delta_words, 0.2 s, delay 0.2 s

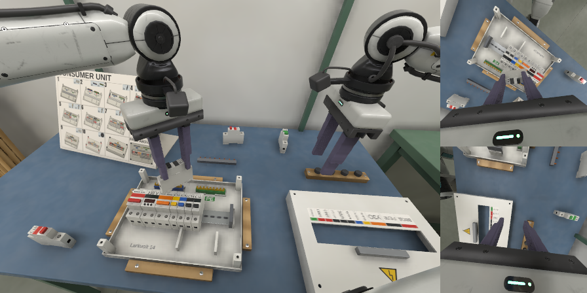R 250 310 299, 0 100 0, 9 0 100, 55. L -102 302 267, -4 100 -3, -80 -5 -60, 44. Base. Camera 473, 0 67 75, 100 0 0

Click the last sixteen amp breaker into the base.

R right 0 tipaway 0 L right 63 down 7 near 15 ccw 36 close 10 B500500500
